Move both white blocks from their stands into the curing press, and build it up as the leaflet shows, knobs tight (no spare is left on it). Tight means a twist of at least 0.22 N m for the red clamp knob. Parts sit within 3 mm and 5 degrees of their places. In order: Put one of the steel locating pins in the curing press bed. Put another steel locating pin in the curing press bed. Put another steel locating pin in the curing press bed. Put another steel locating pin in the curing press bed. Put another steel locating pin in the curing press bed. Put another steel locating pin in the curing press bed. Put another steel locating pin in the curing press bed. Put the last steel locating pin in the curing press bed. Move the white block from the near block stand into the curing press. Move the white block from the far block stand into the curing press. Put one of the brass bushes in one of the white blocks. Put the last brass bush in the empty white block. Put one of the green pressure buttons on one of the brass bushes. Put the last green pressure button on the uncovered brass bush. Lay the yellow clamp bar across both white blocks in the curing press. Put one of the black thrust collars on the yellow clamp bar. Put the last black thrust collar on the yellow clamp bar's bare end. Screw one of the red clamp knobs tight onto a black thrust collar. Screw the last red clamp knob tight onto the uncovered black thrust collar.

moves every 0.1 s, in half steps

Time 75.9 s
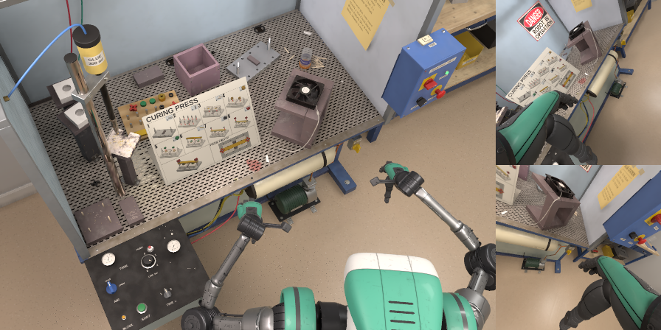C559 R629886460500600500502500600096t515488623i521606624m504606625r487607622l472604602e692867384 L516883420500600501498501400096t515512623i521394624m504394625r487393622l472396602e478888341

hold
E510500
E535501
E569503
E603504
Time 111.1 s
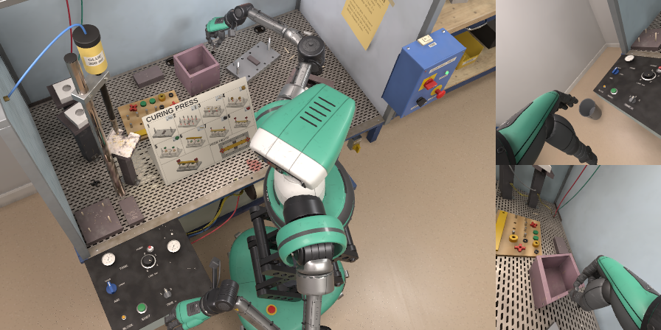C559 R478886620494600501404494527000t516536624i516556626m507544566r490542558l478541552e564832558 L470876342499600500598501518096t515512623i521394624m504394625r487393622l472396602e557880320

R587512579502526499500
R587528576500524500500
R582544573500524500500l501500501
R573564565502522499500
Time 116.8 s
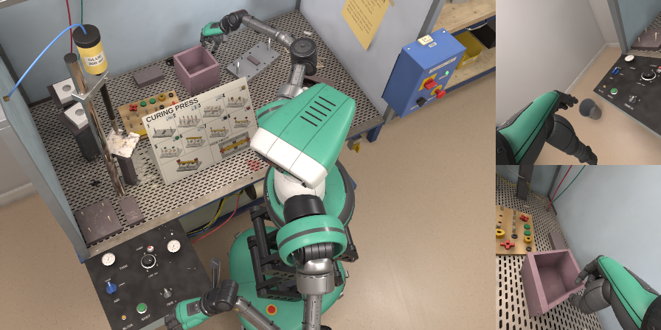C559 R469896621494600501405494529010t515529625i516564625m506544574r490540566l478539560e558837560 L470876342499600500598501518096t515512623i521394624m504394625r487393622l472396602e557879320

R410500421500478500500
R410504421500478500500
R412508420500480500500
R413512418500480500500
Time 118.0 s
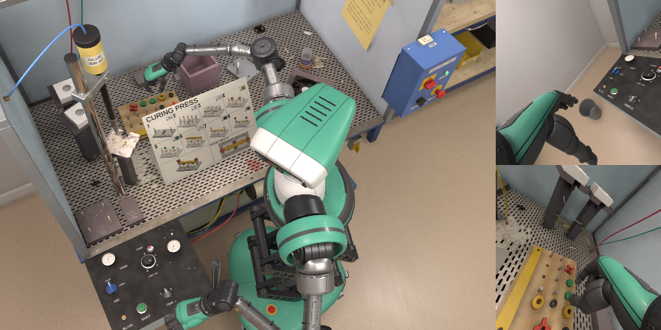C559 R417908571495600498401495487010t515529625i516564625m506544574r490540566l478539560e525840562 L470876342499600500598501518096t515512623i521394624m504394625r487393622l472396602e557879320

R420540420501480502500
R421544422501482502500
R428548427500482500500
R434548435500484500500
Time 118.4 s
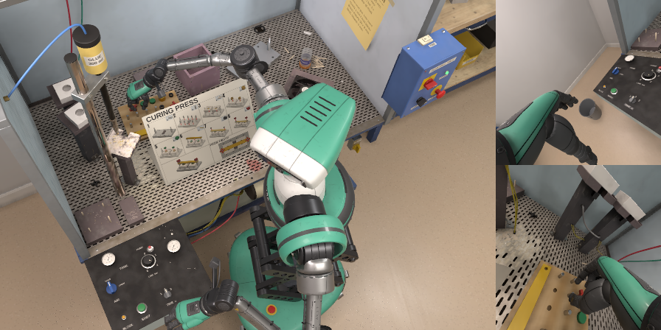C559 R402917556495600498404495473010t515529625i516564625m506544574r490540566l478539560e508844557 L470876342499600500598501518096t515512623i521394624m504394625r487393622l472396602e557879320

R450544448500488500500
R464536462501492502500
R478528479
R488524489501498502500
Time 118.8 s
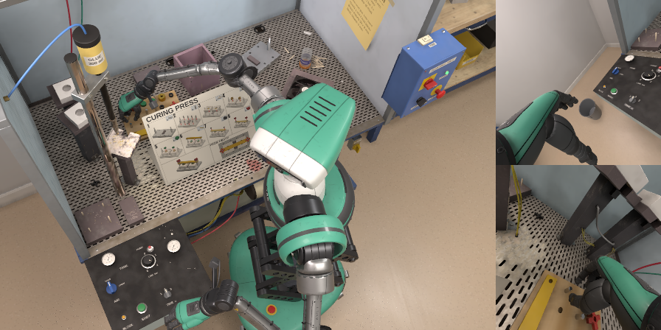C559 R395925549495600498405495469010t515529625i516564625m506544574r490540566l478539560e498849551 L470876342499600500598501518096t515512623i521394624m504394625r487393622l472396602e557879320

R495514497
R499506498
hold
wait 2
R500500500
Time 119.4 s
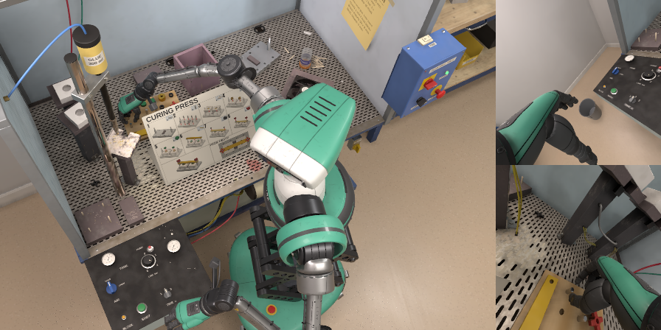C559 R394926549495600498405495468010t515529625i516564625m506544574r490540566l478539560e497850551 L470876342499600500598501518096t515512623i521394624m504394625r487393622l472396602e557879320

R500502500
R499508498
R499516498500498500500
R499520498
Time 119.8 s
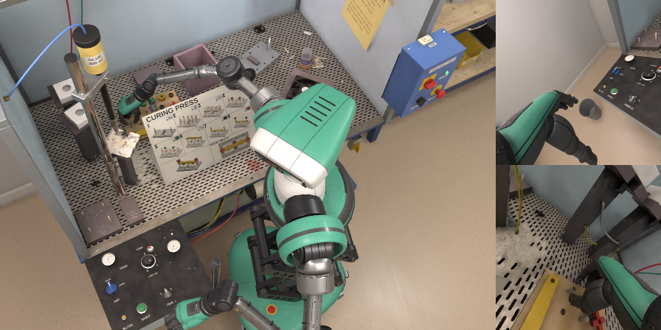C559 R394928548495600498406495468010t515529625i516564625m506544574r490540566l478539560e496851550 L470876342499600500598501518096t515512623i521394624m504394625r487393622l472396602e557879320

R499518498
R500512500
R500508500
hold
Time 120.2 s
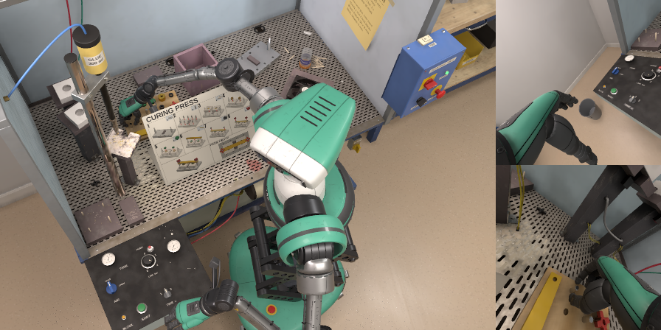C559 R394931548495600498406495467010t515529625i516564625m506544574r490540566l478539560e495852549 L470876342499600500598501518096t515512623i521394624m504394625r487393622l472396602e557879320

hold
hold
Rt500506499i500496500
hold
Rt500506500i500496500
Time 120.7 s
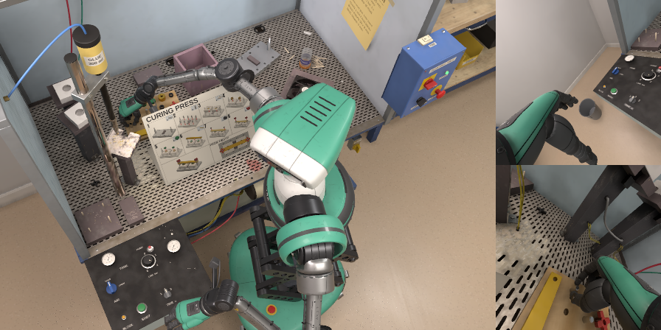C559 R394931548495600498406495468003t515534624i516561625m506544574r490540566l478539560e495853549 L470876342499600500598501518096t515512623i521394624m504394625r487393622l472396602e557879320

Ri500496500
Rt500503500i500496500
Rt500505500i501496500
Rt500502499i500498499
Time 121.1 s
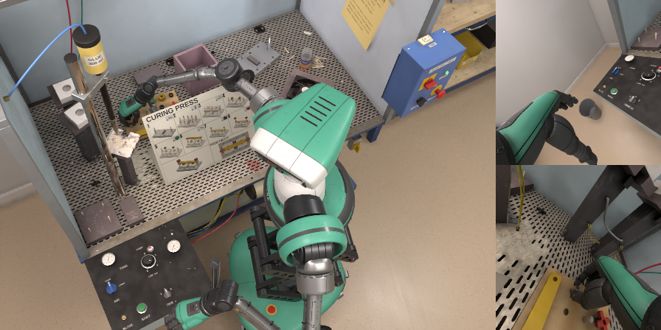C559 R394931548495600498406495468000t515537625i516559626m506544574r490540566l478539560e495853549 L470876342499600500598501518096t515512623i521394624m504394625r487393622l472396602e557879320

Rt500507498i501494498m500500499r500500499l500500499
Rt501511496i502489496m500500497r500500497l501500497
Rt501513496i502488496
R500498500i502488496m500500497r500500497l501501497
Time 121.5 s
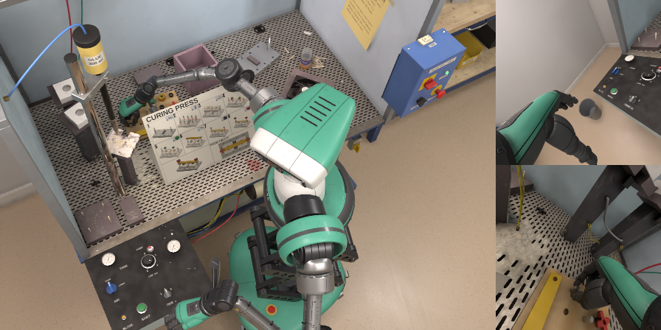C559 R394931548495600498406495468000t515537624i516557625m506544572r490540563l479539557e495853549 L470876342499600500598501518096t515512623i521394624m504394625r487393622l472396602e557879320

R500494500m500500497r500500497l501501497
R500486500t502512496m500500497
R500478500m500500497r500500497l500500498
R501466502
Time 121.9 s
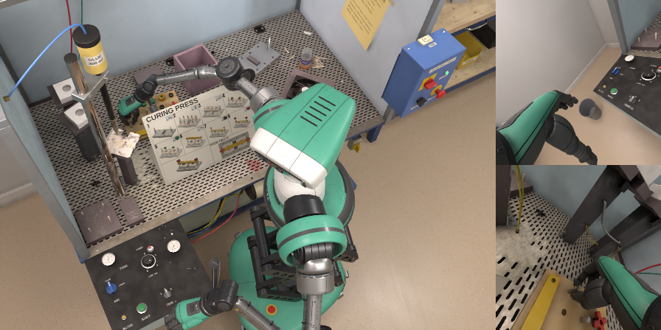C559 R394928548495600498406495467000t515538624i516557625m506544568r490540560l479540554e496852550 L470876342499600500598501518096t515512623i521394624m504394625r487393622l472396602e557879320

R505454503500502500500m500500497r500501497l500500498
R514438511500506500500
R529422526500510500500m500500497l500501498
R546416540500514500500
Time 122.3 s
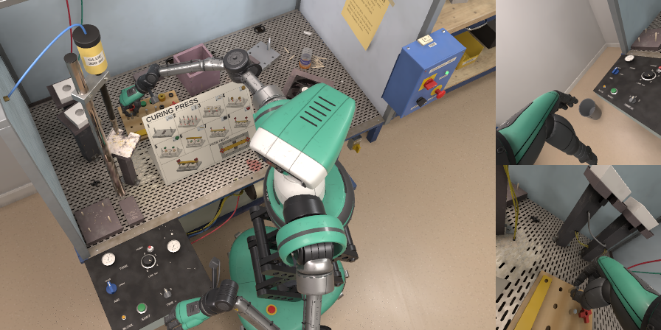C559 R397917551495600499404495471000t515538624i516557625m506544565r490541557l479540552e502846554 L470876342499600500598501518096t515512623i521394624m504394625r487393622l472396602e557879320

R560422552499520498500m500501497r500501499l500501499
R569434560499524498500
R576444565499526498500
R581454568500526500500r499501499l500501499e589484524
